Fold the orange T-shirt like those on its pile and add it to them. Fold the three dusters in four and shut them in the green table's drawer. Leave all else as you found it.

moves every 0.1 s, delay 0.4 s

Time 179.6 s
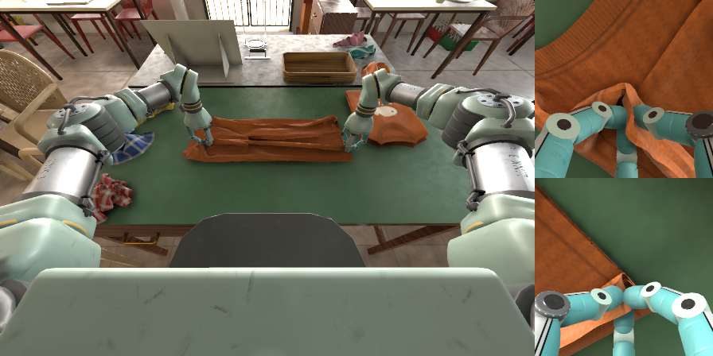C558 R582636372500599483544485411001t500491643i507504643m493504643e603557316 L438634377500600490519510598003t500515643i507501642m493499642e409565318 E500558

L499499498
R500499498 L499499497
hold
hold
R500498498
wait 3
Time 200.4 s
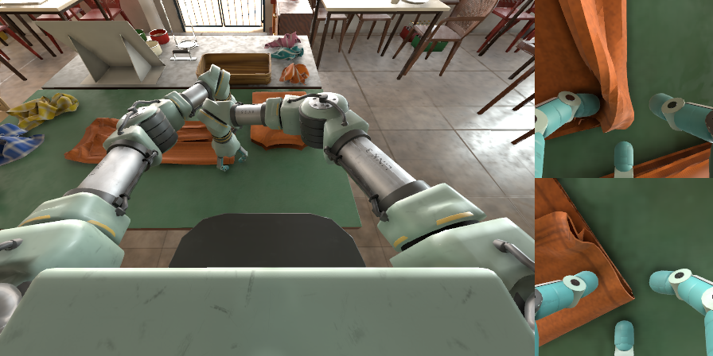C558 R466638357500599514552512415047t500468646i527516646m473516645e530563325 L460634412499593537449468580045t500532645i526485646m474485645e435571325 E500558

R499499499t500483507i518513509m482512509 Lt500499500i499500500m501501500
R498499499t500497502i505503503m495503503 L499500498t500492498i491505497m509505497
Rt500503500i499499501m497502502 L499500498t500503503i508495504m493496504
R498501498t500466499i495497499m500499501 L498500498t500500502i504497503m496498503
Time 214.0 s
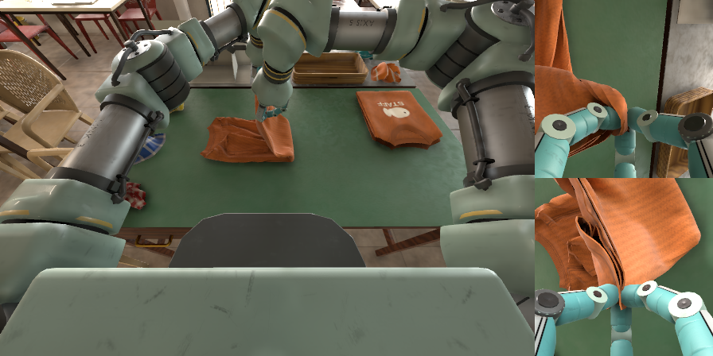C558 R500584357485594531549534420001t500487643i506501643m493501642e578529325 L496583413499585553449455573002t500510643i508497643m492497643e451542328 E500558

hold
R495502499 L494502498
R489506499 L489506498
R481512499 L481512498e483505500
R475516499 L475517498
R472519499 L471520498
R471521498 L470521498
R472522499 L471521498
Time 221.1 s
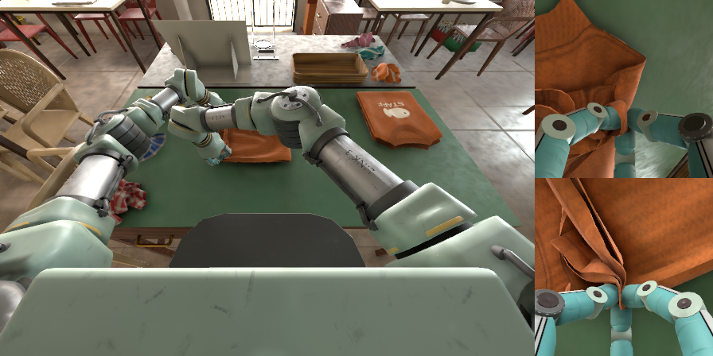C558 R458632357511594531554520418001t500487643i506501643m493501642e516557320 L454631413528586542440482578002t500510643i508497643m492497643e419573320 E500558

Rt500512494i480491487m519492487 Lt500489494i484508490m516508489
Rt500510495i482493489m517493489 Lt500499500i497500499m503500498
R501498498501500501500t500507497i488496493m511496493 Lt500507503i507495503m494495503
Rt500499501i501504500m499503500 L500498498t500510503i510493503m491493503
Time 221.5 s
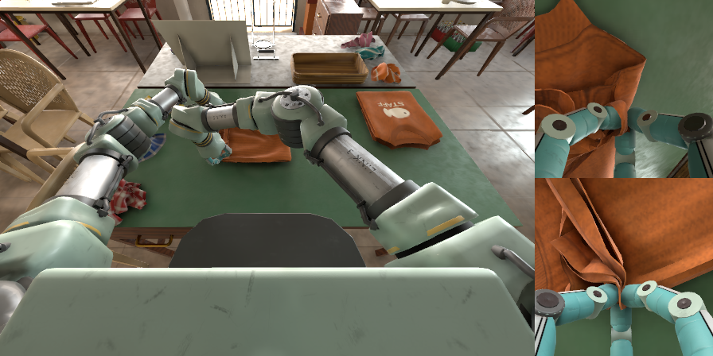C558 R458632357510595531554521418001t500487643i507501643m493501643e517557320 L454631413528586542440482578002t500510643i508497643m492497644e419573320 E500558

R501498499500500502500t500494503i509509503m491508503 Lt500511503i511493503m490492503
Rt500492503i511510503m489509503 Lt500506501i507496502m493495502
R501499499t500492502i512509503m489508503 Lm496498500
R501499498500500501500i507504502m494504502 Lt500502500i503498500m497499500
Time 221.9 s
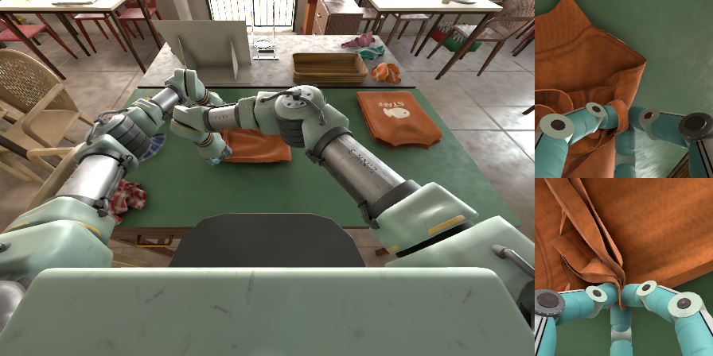C558 R458632357509595531553522418003t500487644i507501643m492502643e518557320 L454631413528586542440482578009t500514645i510495645m489495645e419573320 E500558

Rt500497500i504502500m496502500
R501498499500500501500t500496500i503501500m496502500 Lt500503500i503498500m498499500
R501498499500500502500 L500498498t500503500m498499500
Rt500496500i503502500m497502500 Lt500503500i503498500m498498500
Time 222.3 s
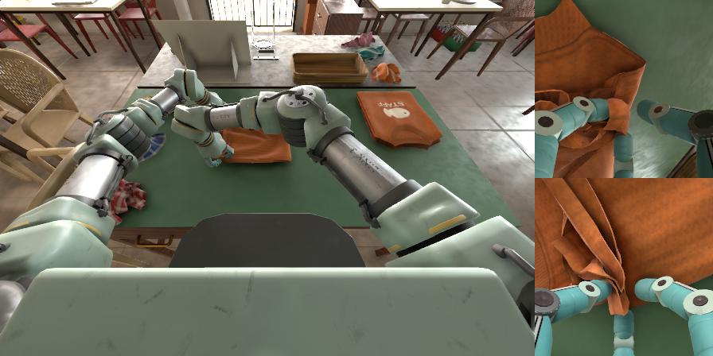C558 R458632357507595531553522418026t500479647i518511647m482511646e519557321 L453631413528586542440482578027t500522647i519490647m481489647e419573320 E500558

Ri503502500m498501500 Lt500503500m497498500
R501499499500500501500t500498500m498501500 Lt500503500i503498500
R500499499500500503500i502501500 L500498498499501502500
R499499499500500504500t500499500m498501500 L499498498499501503500m498499500
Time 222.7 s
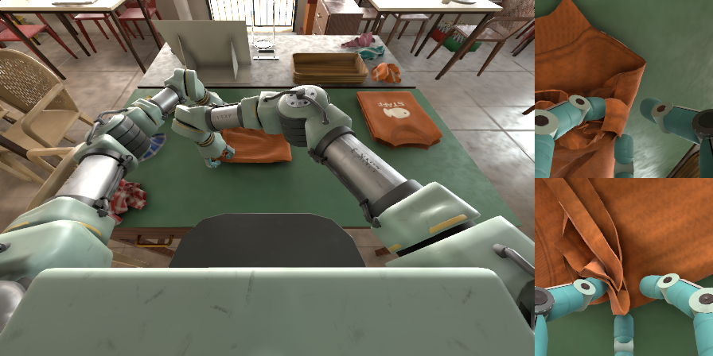C558 R457632357506595531553523418034t500475647i521512647m478513646e520557321 L453631413528586542440482578034t500525647i522488647m478488647e419573320 E500558

R496499499499500505500t500499500 L497498498500500505500
R493499499498500506500t500499500i501500500 L495498497500500506500t500501500
R490499499498500506500t500499500 L492499497500500507500
R487499500498500507500t500499500i501501500 L489499497500500507500i501499500
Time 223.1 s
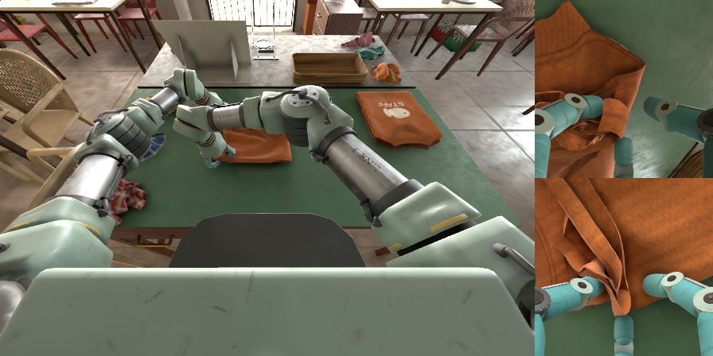C558 R457632357504595531552524418039t500472647i524514647m476514647e521558321 L453631413527587541441481578040t500528647i524486647m476486647e419573320 E500558

R485498500498500507500t500499500 L488499498500500507500
R485499500498500507500t500499500i501501500m499501500 L486499498500500506500t500501500i501499500m499500500
R485499500498499507500t500499500 L486499498500500506500
R486499500499499507500t500499500i501500500m499501500 L486499497500500507500i501500500m499499500
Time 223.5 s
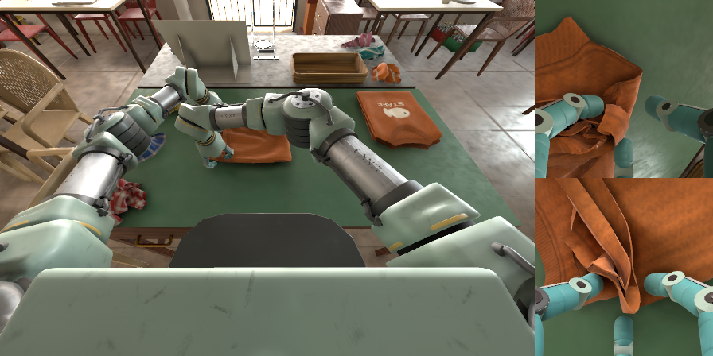C558 R454633357498596529551526418041t500471647i525514647m475514647e522559322 L451632413522589541442478578042t500529647i525486647m475485647e419572320 E500558

R488499500499499507500 L487499497500500507500
R491499500498500506500t500499500i501500500m499501500 L488498497500500507500t500502500i501499500m499499500
R494497500498500506500t500499500 L490497497500500505500
R498495500499500505500i501501500m499500500 L492495498500500504500
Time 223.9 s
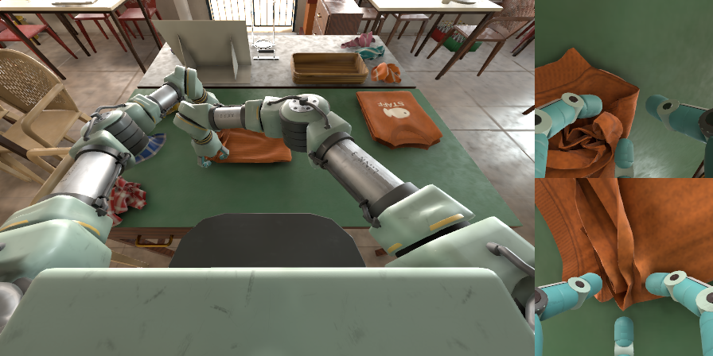C558 R449633357491596526549527417044t500470647i526515647m474515647e521561321 L446632413515590541444474578044t500530647i526485647m474485647e419571320 E500558

R500495500500500504500 L495495498
hold
hold
hold
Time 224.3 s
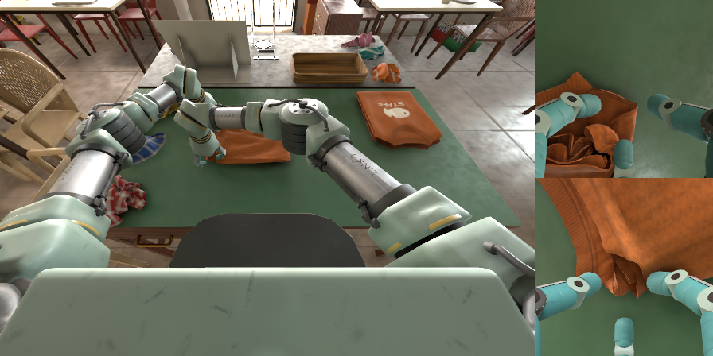C558 R446633358484596524547529417046t500469647i527516647m473516647e520563321 L441632412509591541446470579046t500532647i527484647m473484647e418570320 E500558

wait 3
R502490499500500501500t500499500m499501500 L498489497i501500500m499499500
R503480499500500503500t500498500i501500500m498501500 L495480496t500502500i502499500m498499500
R504471500500500504500 L493472496
R504468500500500504500t500498500i502501500m498501500 L494469496i502499500
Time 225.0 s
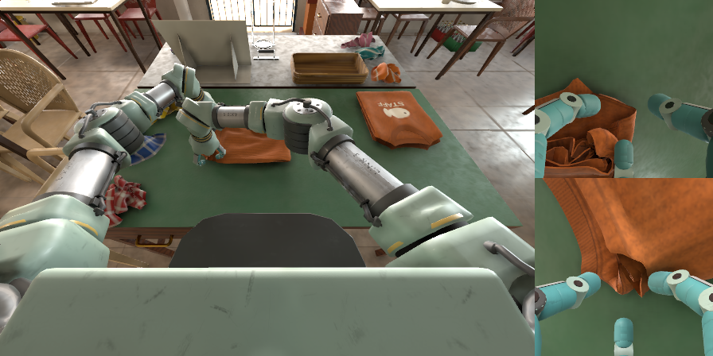C558 R445632358482595524546530417047t500469647i528516647m473516647e522563321 L440631412508591540446470579047t500532647i527484647m473484647e417569320 E500558

R505470501500499503500 L497472495500499500500
R506474501500497501500t500498500 L498475496500498500500t500501500i502499500m499499500
R507478502501495499500 L500480495499496500500
R509480502501493497500i501501500m499501500 L501482496499495499500t500502500m498499500
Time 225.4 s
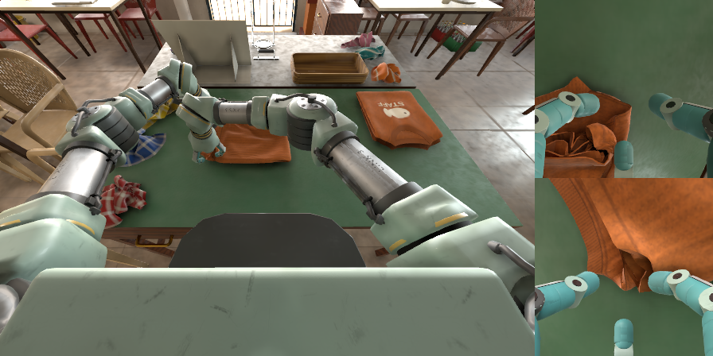C558 R446628358480595524546531417049t500467647i528516647m472516647e524561322 L439627412508591541446470578050t500533647i528483647m472483647e415567320 E500558

R512481502501492496500t500499500 L501483495498494499500
R515482502501492495500t500499500i501501500m498501500 L501484495498494499500
R518482502501492495500 L501484494498494499500
R521482503501492495500t500499500i501501500 L501485494498494499500t500501499i501499499m499499499
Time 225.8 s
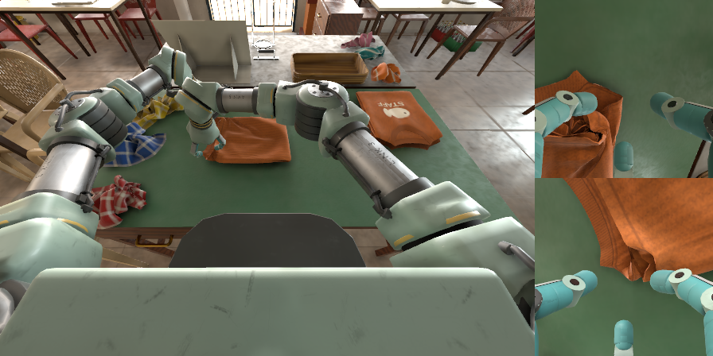C558 R447619359477594524547532418053t500465647i530517647m470517647e528556324 L438619411507591541444470577053t500534647i530482647m471483647e412562319 E500558

R525483504501491495500t500499500 L501486494497494499500
R527483504502491495500t500498500i502501500m499501500 L501486494497494499500t500502500i502499500m498499500
R531484504501491494500t500499500e521488504 L502486494498494499500t500501500
R533484504501492494500t500499500m499501500e522490504 L502486493498494499500t500501500
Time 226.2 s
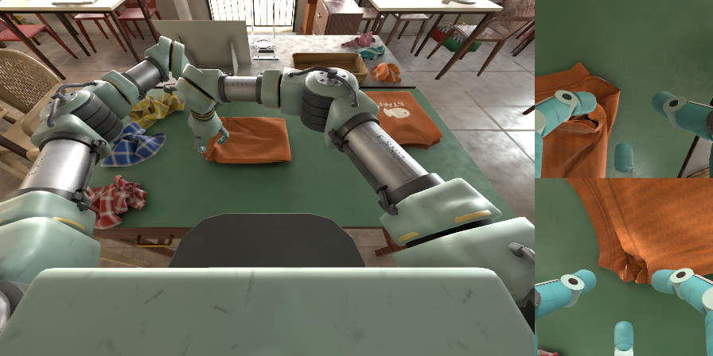C558 R451613360480595523556531423055t500464647i531518647m469518647e530551325 L438614410506592539439472574055t500536647i531482647m469482647e411559320 E500558

R536485505501492494500t500499500e527489503 L502487493498494499500t500501500
R538484505501492495500i501500500m499501500 L502487492498494499500i501499500m499499500
R542485505502491495500t500499500 L502488492498494499500t500501500
R545485505501491495500t500499500i501501500m498501500 L502488492498494499500t500502500i502499500m498499500
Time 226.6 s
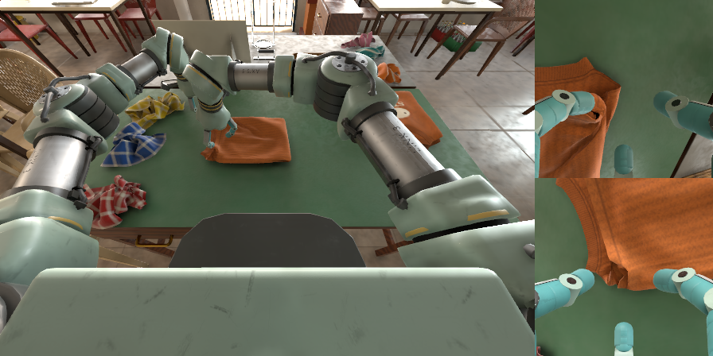C558 R459608362483596523565528429058t500463647i532519647m468519647e536545327 L438610408504593537434475571058t500537647i532481647m468481647e411556320 E500558

R547486505501491495500t500499500 L502488492498494499500
R549487506501492495500t500498500i502501500 L502489492498494499500
R552488506501492495500 L502490492498494499500
R555489506501492494500m499500500 L503491491497494499500t500501500i501500500
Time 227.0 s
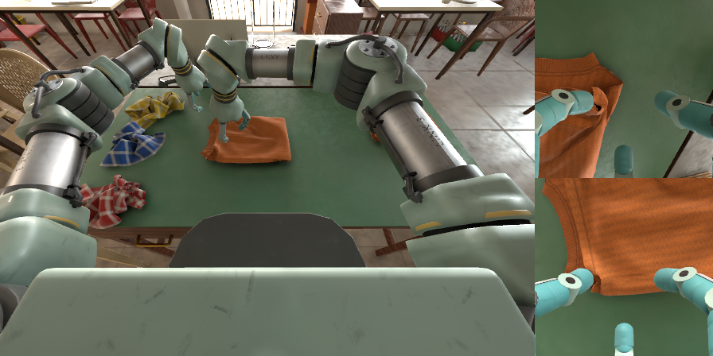C558 R471603364487596523573525436060t500462647i533519647m467519647e546540328 L438606407503594535429478566060t500538647i533481647m467481647e410553320 E500558

R557489507501492494500 L503491491497494499500
R559490507501492494500t500499500i501501500m499501500 L503491491498494499500t500501500i502499500m499499500
R562491507501491495500m499501500 L503492491498494499500t500501500
R564492507501491495500t500498500i501501500m498501500 L503493490498494499500t500502500m498499500
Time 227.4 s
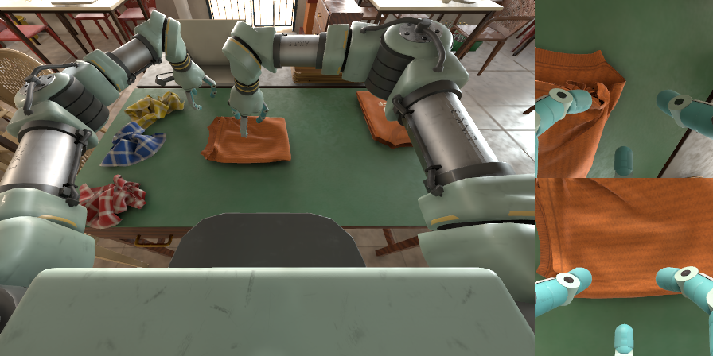C558 R486599366490597523580522444063t500460647i534520647m466520647e558535329 L438603404502594533424480562063t500540647i534480647m466480647e410551319 E500558

R567493508501491495500 L504494490498493499500
R569494508501492495500i502501500 L504495490498494499500i501499500m498499500
R571495508501492495500t500499500 L504496489498494499500
R570495508502492495500 L504496489498494499500
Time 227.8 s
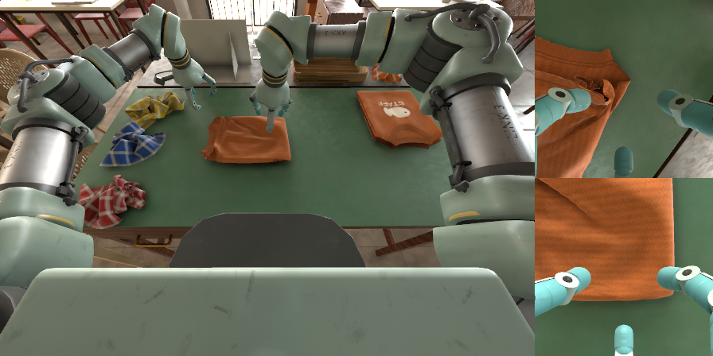C558 R505596369494597524586517452065t500459647i535521647m465520647e573531326 L439601402501595530420483557065t500541647i535480647m465480647e409550319 E500558

R562496507502493495500 L503497490498495499500
R550498506501494496500 L502497492498496499500
R531498503
hold
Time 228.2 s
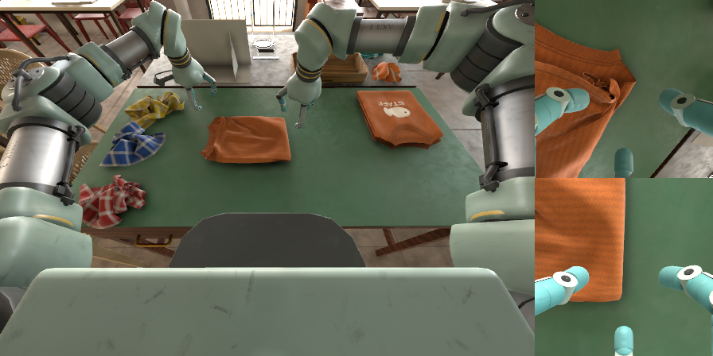C558 R527594373497597525591513461068t500458647i537521647m464521647e589529321 L440599399500596528416485552068t500542646i536479647m464479647e408549319 E500558

hold
R501499499
hold
hold
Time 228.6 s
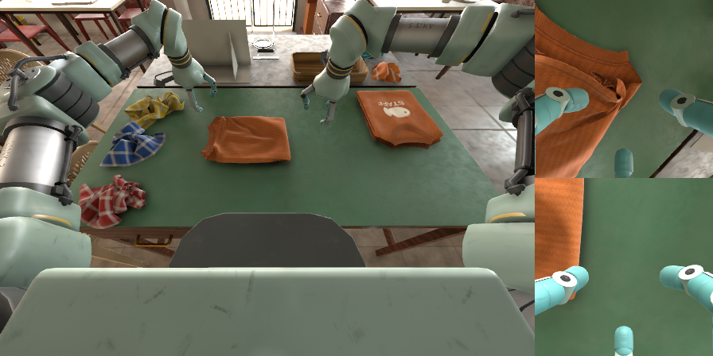C558 R545594375499597526594509468069t500457647i537522647m464521647e600528316 L440599397500596526413487548069t500542646i536479647m463479647e407548319 E500558

hold
hold
R499499499
hold
hold
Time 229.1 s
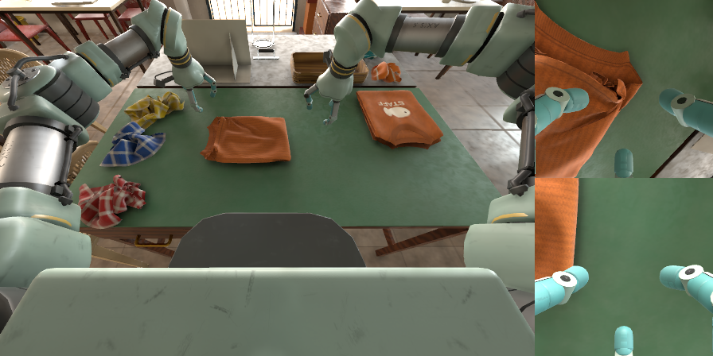C558 R546594376500597526594509468069t500457647i537522647m464521647e601528316 L440599397500597526413487547069t500542646i536479647m463479647e407548319 E500558

R499499498
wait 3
B500496500
B500484500
R502499499 B501468501
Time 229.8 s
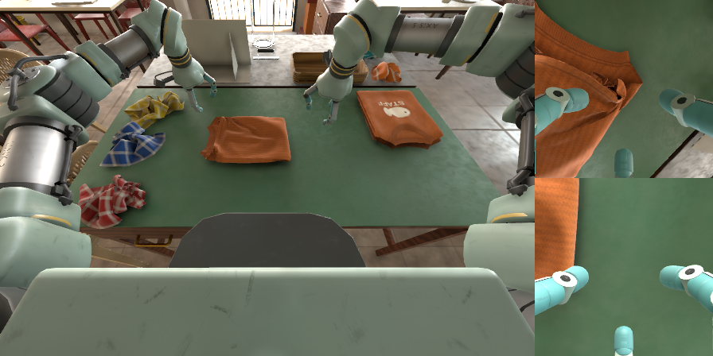C558 R546594375500597526594509468069t500457647i537522647m464521647e600528316 L440599397500597526413487547069t500542646i536479647m463479647e407548319 E500558

B501457501
B501455501
B500462501
B500477501
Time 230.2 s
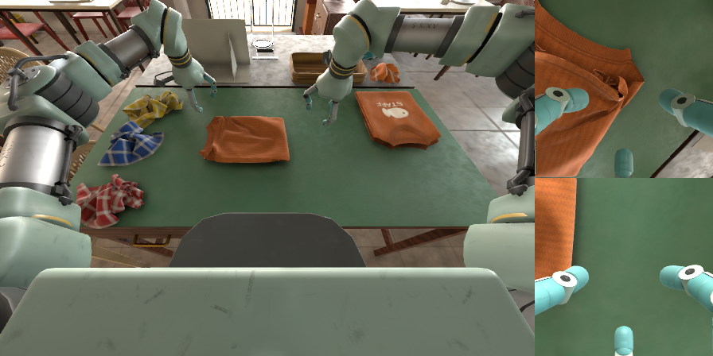C558 R546594375501597526594508468069t500457647i537522647m464521647e602528316 L441599397501597526413488547069t500542646i536479647m463479647e409548319 E500558

L490501498
hold
hold
hold
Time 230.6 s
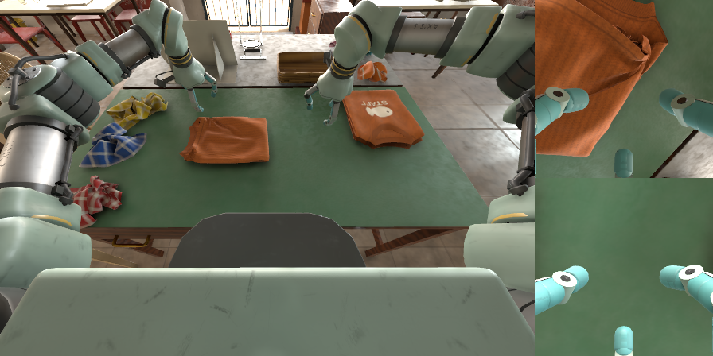C558 R545595375499597526594510468069t500457647i537522647m464521647e596528315 L439598397499597526413486548069t500542646i536479647m463479647e403548319 E500558

hold
hold
hold
hold
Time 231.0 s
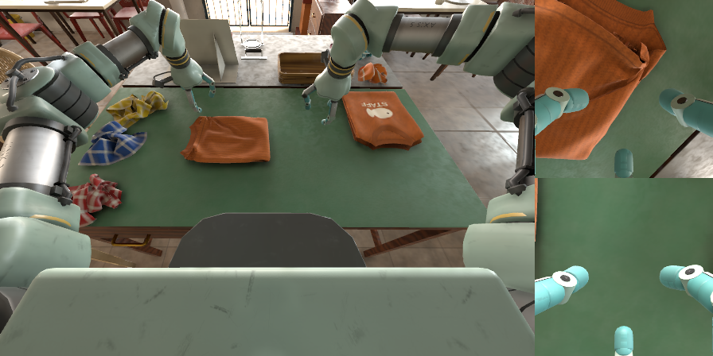C558 R546594376500597526595508468069t500457647i537522647m464521647e602528316 L440600397500597526413488547069t500542646i536479647m463479647e409548318 E500558

hold
hold
hold
hold
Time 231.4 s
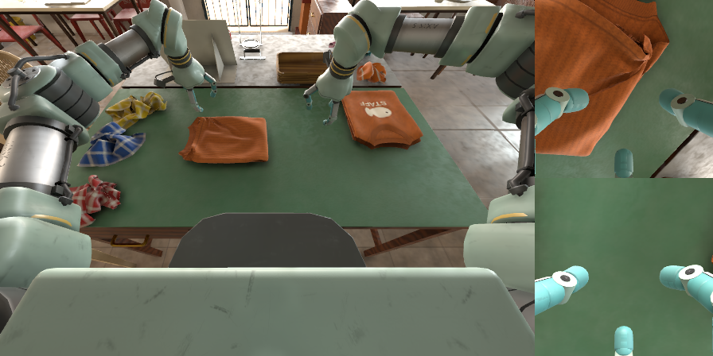C558 R546594376499597526594509468069t500457647i537522647m464521647e600528316 L440599397499597526413487547069t500542646i536479647m463479647e407548319 E500558

hold
R496500506t500499500m499501500 L506498490500498500500t500501500i501500500
R490501515i501500500m498501500 L511499480500496499500t500502500i502499500m499500500
R481503527 L520500467499493498500
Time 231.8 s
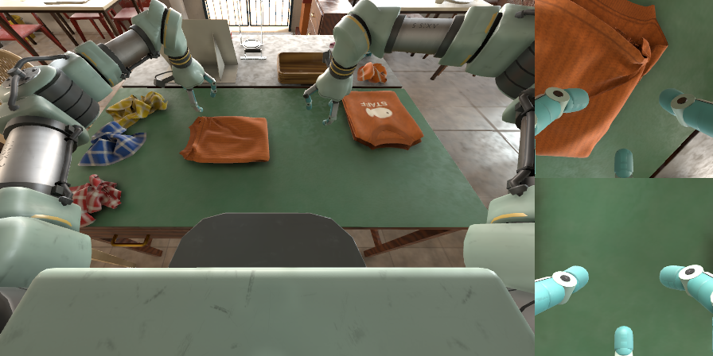C558 R546594376500597526594509468069t500457647i537522647m464521647e600528316 L440599397500597526413487547069t500542646i536479647m463479647e408548319 E500558

R476505535t500499500 L527501459498490497500m498499500
R471507539t500499500i501501500 L533502454498489497500m499499500
R470509539t500498500i501501500m499501500 L535504454498488497500t500501500i501499500m498499500
R469510536 L537505457498488497500m499499500
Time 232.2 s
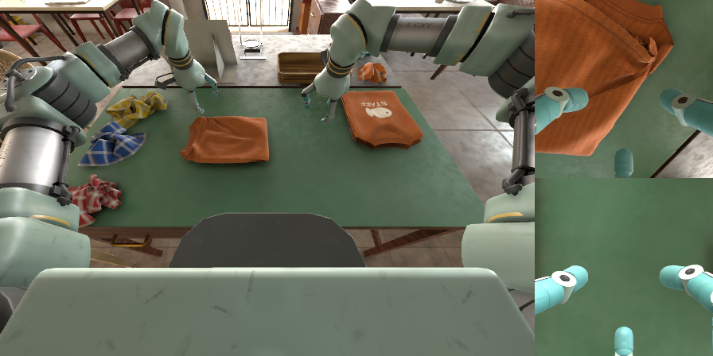C558 R544595378500597526594509468070t500457647i537522647m463522647e598528317 L442599393499597526412487545070t500543646i537478647m463479647e406548318 E500558

R468512532i502501500m499501500 L537505461498488497500t500502500i501499500m499499500
R468513528t500499500 L538506466498488497500
R467514523 L539507472498488497500t500501500i501500500
R467515518502497503500m499500500 L540509478499489499500
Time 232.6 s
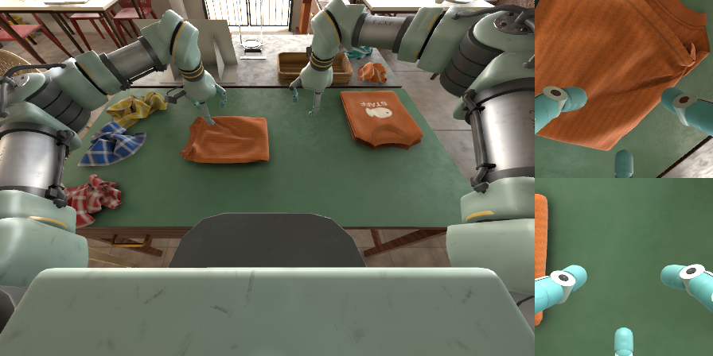C558 R535597391500597525594508468072t500456647i538522647m462522647e585531323 L453600379500597524406491534073t500544646i538478647m461478647e403550316 E500558

R467516513504494506500 L540510483500489501500
R468518509506490510500 L542513486502490503500
R468520507507488512500 L543516488504491505500e543500516
R468522506508486514500 L545521489505491507500e545494515
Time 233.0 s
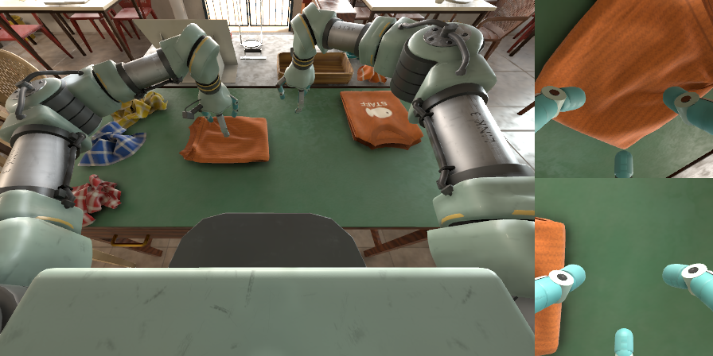C558 R524602401500597525594509468074t500455647i540523647m461523647e568537328 L465603369500597522402495521074t500546646i539477647m461477647e406553318 E500558

R467524505508485515500 L545524491506491507500e552490515
R466526504508485516500 L544527493506491507500e556495513
R466527503508485515500 L543529494506491507500e559504510
R469525501507487513500 L538526496505493506500e554505507
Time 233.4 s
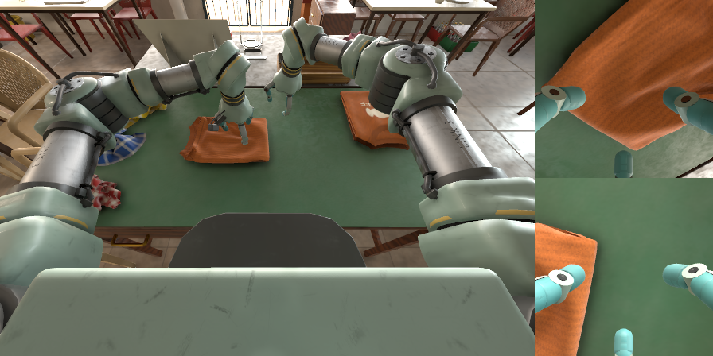C558 R513608404487595530596520479075t500454647i540523647m461522647e562544329 L479608365493597524401491510075t500546646i539477647m461477647e416555322 E500558

R475520499506490510500 L530521497504494505500e545503504
R485512498 L519512498
R492504498502497503500 L509505498
hold
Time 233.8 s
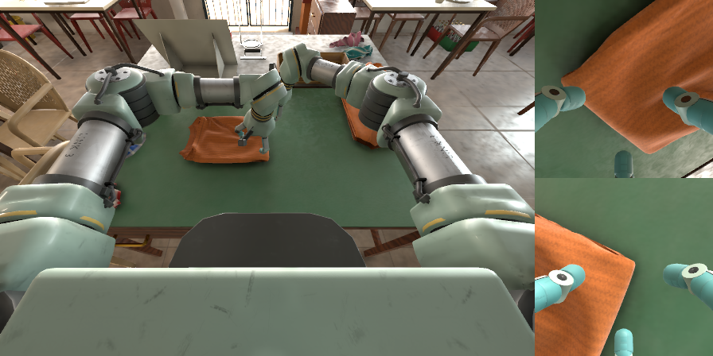C558 R501617406466588533593537498075t500454647i540523647m461522647e562555329 L493617363483594529402482499075t500546646i539477647m461477647e433552327 E500558

hold
hold
hold
hold
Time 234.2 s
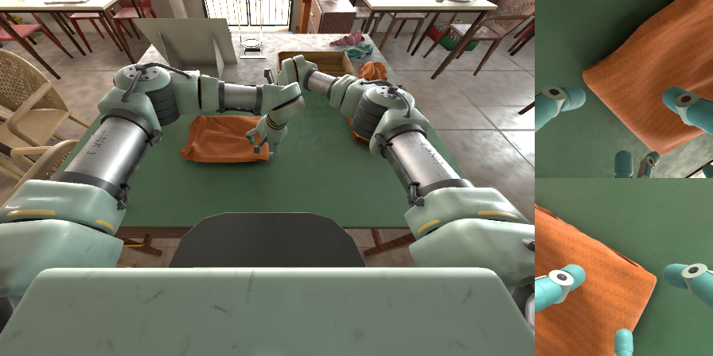C558 R495620407457584534590543506075t500454647i540523647m461522647e560561328 L499620363478593531402479494075t500546646i539477647m461477647e445552328 E500558

hold
R500498497 L499499500
hold
hold
L499499499
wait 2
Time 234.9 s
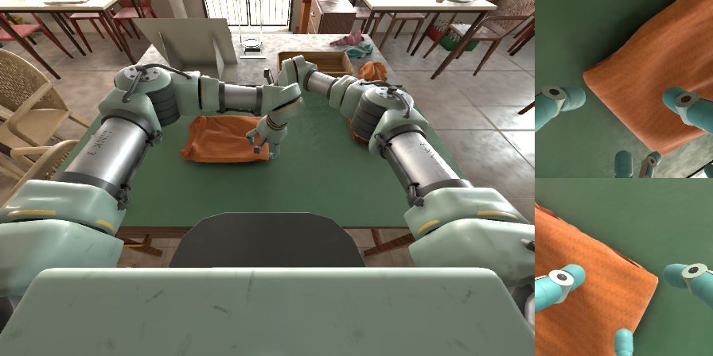C558 R495620406457584534590544506075t500454647i540523647m461522647e560561328 L499621363478593531402479494075t500546646i539477647m461477647e445552328 E500558

R504502497 L501503500
R508506497 L503508501
R513512497 L506514502
R514515498 L508518503
R511516498 L506519502
R507515498 L504518501
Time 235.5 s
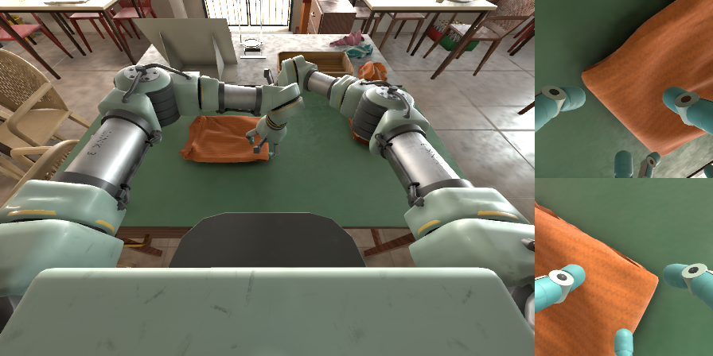C558 R495620406457584534590543506075t500454647i540523647m461522647e561561328 L499621363478593531402479494075t500546646i539477647m461477647e445552328 E500558

R503514498e492508496 L501515499
R501513497 L500513499
R500509497 L500509499
R500507497 L499507499
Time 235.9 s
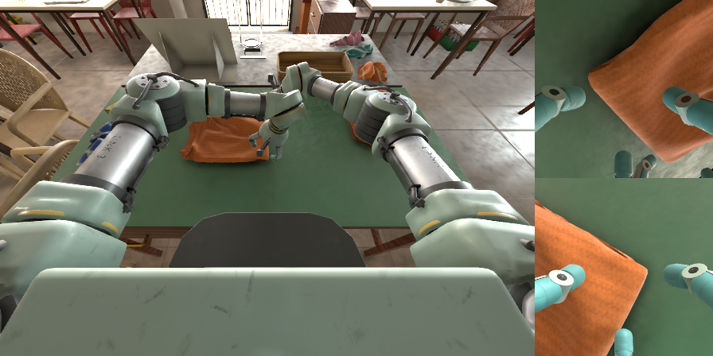C558 R500626406457584534590544506075t500454647i540523647m461522647e563565328 L501627365478593530402479494075t500546646i539477647m461477647e448557328 E500558

hold
hold
hold
hold
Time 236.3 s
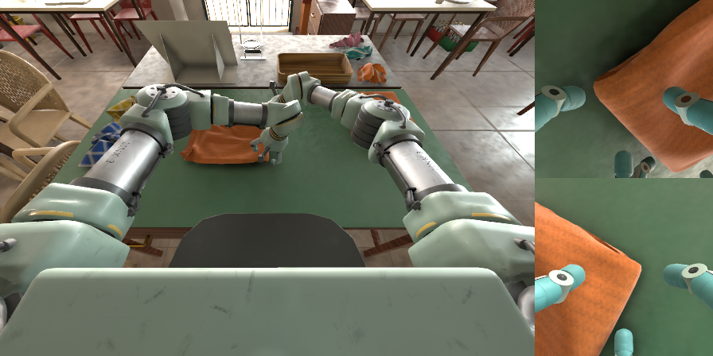C558 R500632406457584534590543506075t500454647i540523647m461522647e562568327 L501633365478593531402479494075t500546646i539477647m461477647e449561327 E500558

Rm500501500
hold
R499498498
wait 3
R499498498t500503500i497498500m503498500 L500499499t500498500i497502500m503502500
R498499498t500509499i488493498m511493498 L499500499t500491499i489506498m511507498
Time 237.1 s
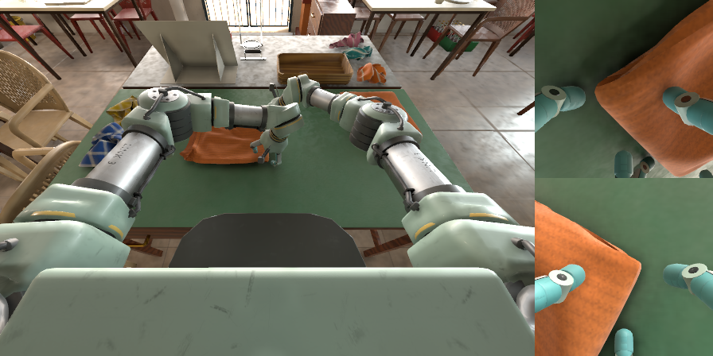C558 R500633406457584534590543506075t500454647i540523647m461523647e562569327 L501634365478593531402479494075t500546646i539477647m461477647e448562327 E500558

Rt500520496i476486493m524486493 Lt500498500i497501500m503502500
R497500497t500524493i472484489m528484489 L498501499t500488498i486508497m514508497
R497500497t500498501i504503501m496502502 Lt500498501i501500501m499499501
R497500497t500491503i512507505m488507505 L498501498t500494499i492505498m508505498
R498500498 Lt500501501i503498501m497498501
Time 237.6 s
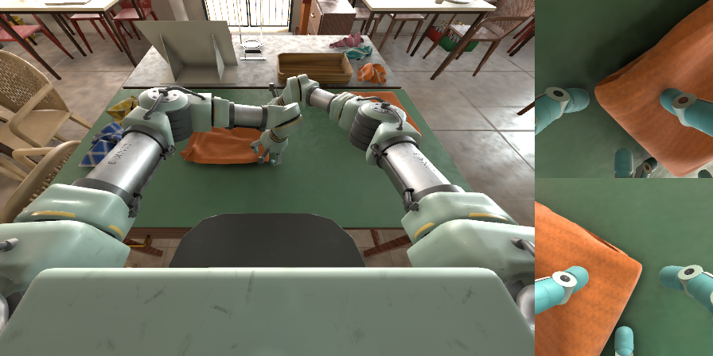C558 R500633406457584534590543506062t500460646i533519646m467519646e561569327 L501635365478593531402479494063t500541646i534481646m466481646e448562327 E500558

R498500498t500499501i504502502m496502502 L498501498t500498501i500500501m500500501
R498500498 L498500499t500495499i495503499m505503499
R498500498t500503500i497498500m503498500 L498500499t500485496i482510494m518510494
R498500498t500503500i496497499m504497499 L498500499t500475490i469518484m531518484
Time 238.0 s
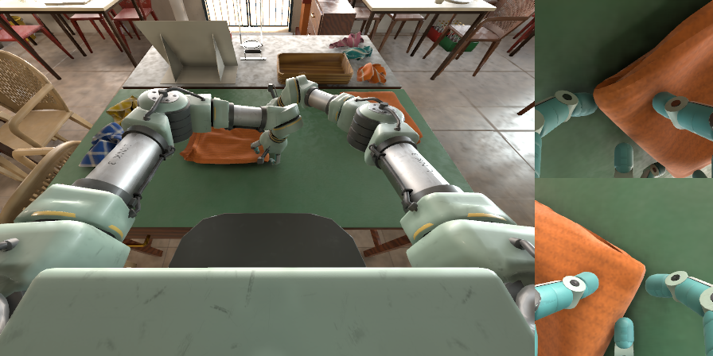C558 R499634406457584534590543506050t500465646i528516645m472516646e561569327 L500635365478593531402479494051t500536646i528484645m472484645e448562327 E500558

R497500498t500513496i482490493m518490493 Lt500501502i502499502m498499502
R497500497t500525490i469482484m531482484 L498500499t500497500i496502500m504502500
R497500497t500530485i465480476m535480476 L498500499t500496500i497502501m503502501
R498500497t500523489i475485483m526485483 L498500499t500493498i494503498m506503498
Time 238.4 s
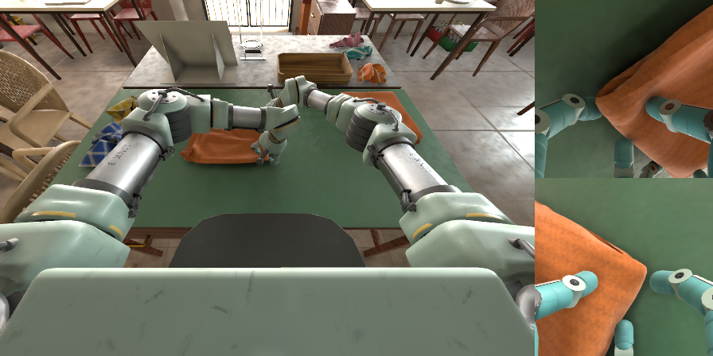C558 R498634406457584534590543506050t500466646i529517646m471517646e560570327 L500636365478593531402479494031t500526644i519489643m481489643e448563327 E500558

Rt500512496i489494495m512493494 L498500499t500504504i508495505m491495505
R499500498t500509498i491495498m509495497 L499501499t500503503i504498504m497498504
R498500498t500511496i490494496m511493495 L498501499t500497500i497502500m503502500
R498501498t500511497i491496498m510494497 Lt500491497i489507495m511507495
